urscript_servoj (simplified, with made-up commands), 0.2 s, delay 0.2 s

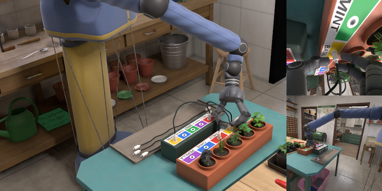R joints 92 18 -129 67 -77 -20 145, 961 -377 874, 22 -62 -75, 97 7 23, 22, tips 0 -23 158, 15 26 160, -15 18 159. Torso joints 791. Base. Camera 1501 -1843 1878, -49 73 -47, 85 52 -7
servoj([1.6014, 0.3222, -2.2477, 1.1774, -1.3515, -0.3469, 2.5369])
rq_move(218)
set_thumb([0.000, -0.023, 0.158])
set_index([0.015, 0.026, 0.160])
set_middle([-0.015, 0.018, 0.159])
set_torso([0.791])
set_base([0.000, 0.000, 0.0000])

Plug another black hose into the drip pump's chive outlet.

servoj([1.6070, 0.3167, -2.2395, 1.1922, -1.3697, -0.3469, 2.5540])
rq_move(215)
set_thumb([0.000, -0.024, 0.159])
set_index([0.015, 0.023, 0.160])
set_middle([-0.015, 0.023, 0.160])
set_base([0.000, 0.000, 0.0001])
